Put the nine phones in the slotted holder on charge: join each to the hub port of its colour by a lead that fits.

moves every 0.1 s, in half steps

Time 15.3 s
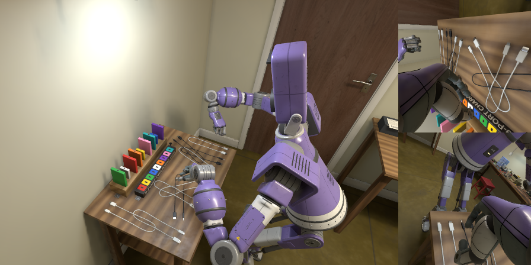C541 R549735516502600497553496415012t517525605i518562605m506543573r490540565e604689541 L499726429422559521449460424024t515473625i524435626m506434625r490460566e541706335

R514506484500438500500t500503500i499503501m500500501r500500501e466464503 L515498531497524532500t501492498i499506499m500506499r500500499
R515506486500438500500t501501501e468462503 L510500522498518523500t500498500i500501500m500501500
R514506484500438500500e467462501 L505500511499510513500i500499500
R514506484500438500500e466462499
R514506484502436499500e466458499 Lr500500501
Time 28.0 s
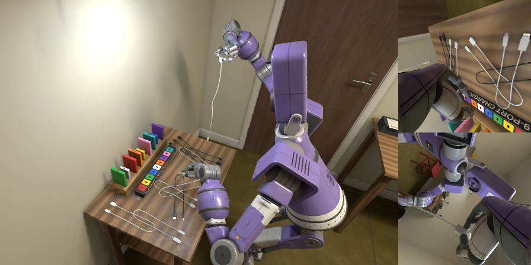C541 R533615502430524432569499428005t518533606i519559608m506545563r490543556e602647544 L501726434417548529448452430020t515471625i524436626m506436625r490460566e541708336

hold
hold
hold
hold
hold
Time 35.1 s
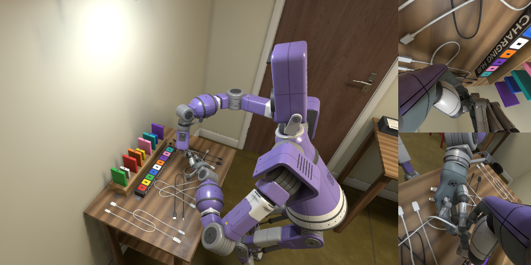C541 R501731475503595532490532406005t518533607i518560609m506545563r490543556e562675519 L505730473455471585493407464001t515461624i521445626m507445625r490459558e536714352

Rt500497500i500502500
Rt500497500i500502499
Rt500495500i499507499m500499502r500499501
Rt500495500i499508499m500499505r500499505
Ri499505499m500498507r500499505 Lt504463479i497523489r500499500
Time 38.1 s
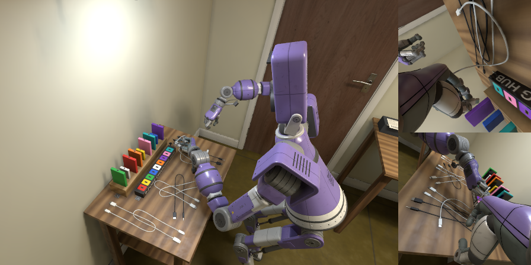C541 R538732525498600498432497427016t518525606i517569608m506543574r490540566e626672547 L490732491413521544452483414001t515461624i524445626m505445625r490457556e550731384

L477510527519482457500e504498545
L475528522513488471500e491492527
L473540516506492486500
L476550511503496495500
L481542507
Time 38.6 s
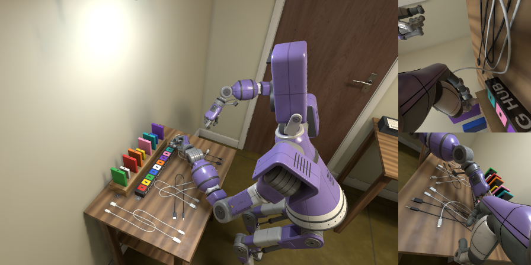C541 R538732525498600498432497427016t518525606i517569608m506543574r490540566e626672547 L484740496415536538460503408001t515461624i524445626m505445625r490457556e550730392

L488528503
hold
hold
hold
hold
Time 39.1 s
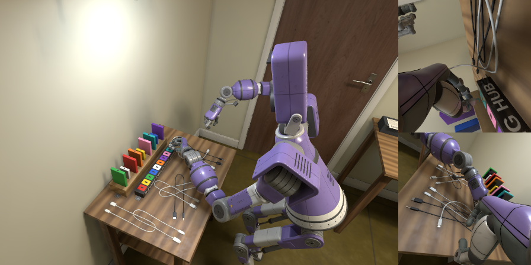C541 R538732525498600498432497427016t518525606i517569608m506543574r490540566e626672547 L482744496415536538460502408001t515461624i524445626m505445625r490457556e549729392

hold
hold
L500504500502506501500
L500510500503508503500
L498512499
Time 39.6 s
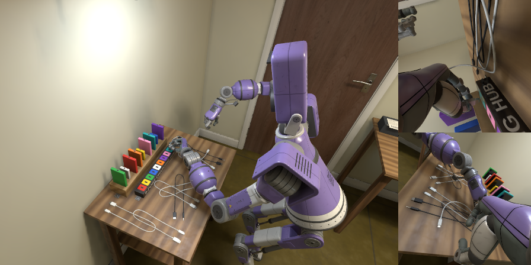C541 R538732525498600498432497427016t518525606i517569608m506543574r490540566e626672547 L482744496415534541457503410001t515461624i524445626m505445625r490457556e546729390

L499512498
L504508499500502500500
L507506496
L507502496499500496500
L506502498495500489500
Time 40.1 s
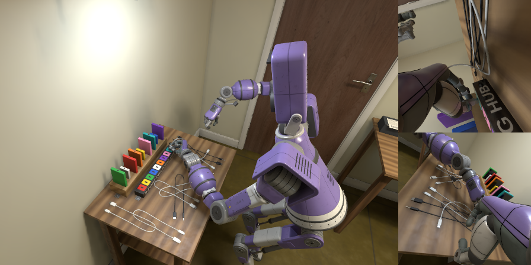C541 R538732525498600498432497427016t518525606i517569608m506543574r490540566e626672547 L483746495416534542456503410001t515461624i524445626m505445625r490457556e546729389

L496500501489500476500
L487500504486500464500
L488502503488500472500
L496504501
hold
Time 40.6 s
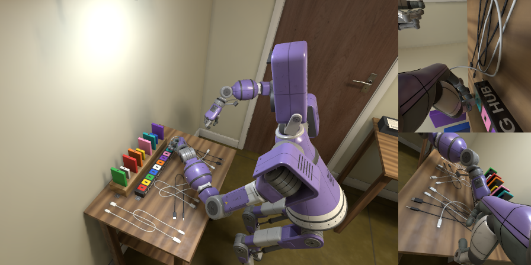C541 R538732525498600498432497427016t518525606i517569608m506543574r490540566e626672547 L482746496424552539457504410001t515461624i524445626m505445625r490457556e541725392

hold
hold
hold
hold
L499510498
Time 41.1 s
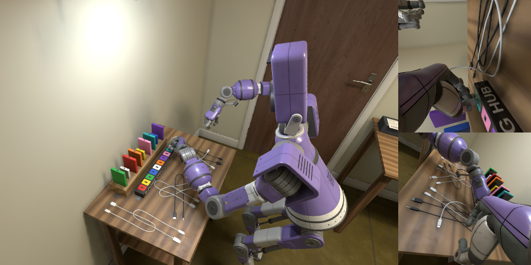C541 R538732525498600498432497427016t518525606i517569608m506543574r490540566e626672547 L482746496424552539457504410001t515461624i524445626m505445625r490457556e541725392

L498512499
L497516497
L497518497
hold
Li494522488
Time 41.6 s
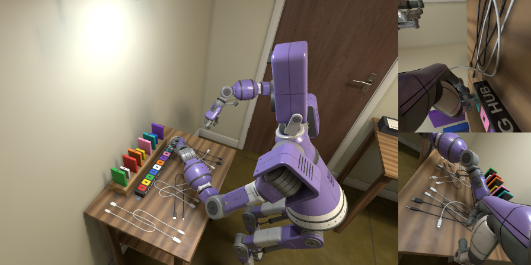C541 R538732525498600498432497427016t518525606i517569608m506543574r490540566e626672547 L481746496424552539457505410001t515461624i524445626m505445625r490457556e541725392

hold
hold
L496520495
L495524491
hold
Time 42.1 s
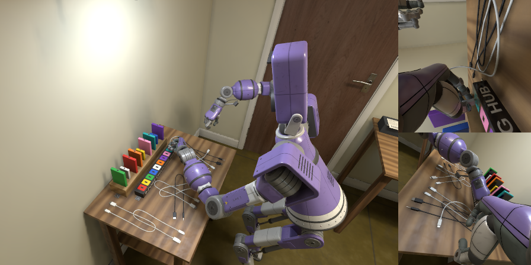C541 R538732525498600498432497427016t518525606i517569608m506543574r490540566e626672547 L481747496424551540457505410001t514461624i525446625m505445625r490457556e541725391

hold
hold
L496522495
hold
hold
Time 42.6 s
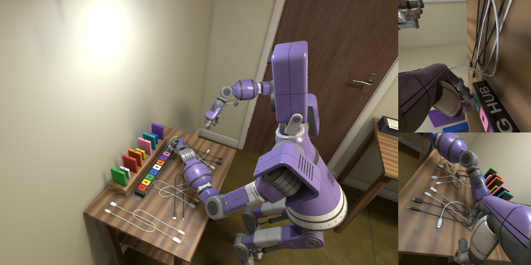C541 R538732525498600498432497427016t518525606i517569608m506543574r490540566e626672547 L481747496424551540457505410001t514461624i525446625m505445625r490457556e541725391

L498522494
Lt507463480i494522489
Lt508461478i494523488m499520487
L496526493t508460477i494524488m499521487
L496530493t508460476i495524487
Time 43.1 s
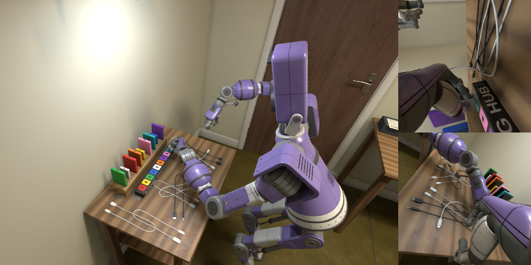C541 R538731525498600498432497426016t518525606i517569608m506543574r490540566e626672547 L481747496424551540457505410001t514461624i523445625m506445625r490457556e541725391

Lt507458475i495522489
hold
hold
hold
L498524492
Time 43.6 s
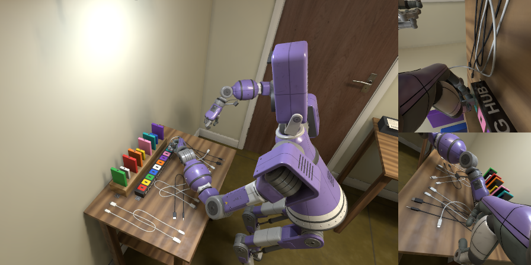C541 R538732525498600498432497427016t518525606i517569608m506543574r490540566e626672547 L481748496424551540457505410001t515461624i525446625m506445625r490457556e541725391

L498526492
hold
Lt505467483i495517492m498516491
L498518492t501488496i498506498m499506497
L498510492t500501500i499499500m499500500
L498506492t499501500i498498500m498499500
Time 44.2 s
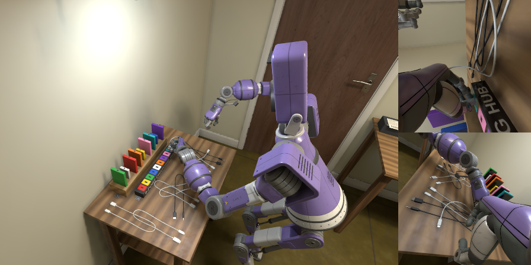C541 R538732525498600498432497427016t518525606i517569608m506543574r490540566e626672547 L481748496424552539457505410003t515462624i526444626m507443626r490457556e541725391

L496500493t500502500i500499500m499499500
L496498495t500502499i500499499m499499499
L501498496t500506500i500496499m499496499r500501501
L508494492i499496499m499496499r500501505e513510496
L519488486m499496499r500501505e520514488
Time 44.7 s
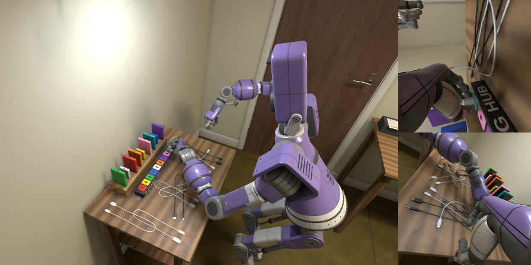C541 R538732525498600498432497426016t518525606i517569608m506543574r490540566e626672547 L482747495424553539457504410015t514467624i526438625m506438625r490458558e541725391

L525482476i498499500m500499500r500501505
L528478465m500501500r500501505
L530472444r500501504
L534466428i500501500m500501500r500501503
L534462416
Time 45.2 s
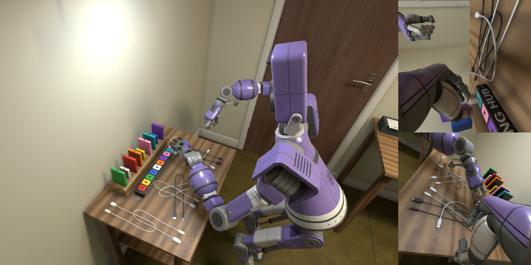C541 R538732525498600498432497427016t518525606i517569608m506543574r490540566e626672547 L488742486424553539457504410017t514469624i524437625m506437625r490459565e546729380

L531462412
L526470428
L519480449
L511490472
hold
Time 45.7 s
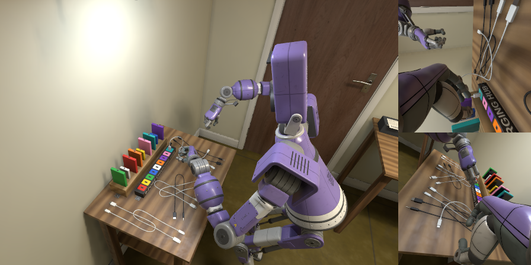C541 R538732525498600498432497427016t518525606i517569608m506543574r490540566e626672547 L495734468424552539457504410016t514469624i524438625m506437625r490460566e549728364

hold
hold
hold
R499502496500510500500t500503500i500497500 L504500501496504509500t501501500i500498500m500499500
R500506492500520500500i500498499 L510502499492510523500
R501510487500534500500t500507498i501494498m500500498r500500498 L516502498489514534500
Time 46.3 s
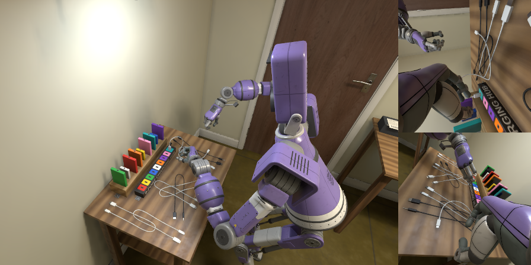C541 R538732525498600498428497431014t518527606i517567608m506543574r490540566e627672547 L496734468422548540454498411018t515470624i524437625m506437625r490460566e549728363

R501512483500544500500t500500499i500499500m500500501r500500501 L518504497487516541500
R502514479500552500500t500504498i501494498m500500499r500500499 L522504498484520548500e504496478
R502514477500554500500t500498501i500501501m500500501r500500501 L522504498482522553500
R500512477500556500500t500502500i500497499 L522504498482522553500
R500512477500556500500t500498501i500502501r500500501 L522504496480522555500
